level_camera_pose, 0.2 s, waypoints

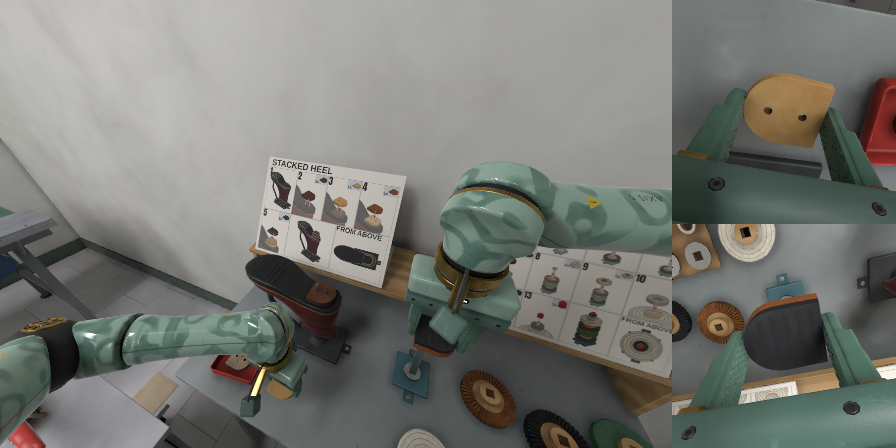R 148 317 183, 0 100 0, -92 0 38, 57. L -115 571 216, 1 100 1, -89 1 45, 59. Base. Head 3 34. Camera 644, 0 56 83, 100 0 0
R537579296500600500408500538057 L471643304501600501411501545059 B500500500 E500500

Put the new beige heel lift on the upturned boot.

R537579296500600500408500539042 L472629304501600500410501544044
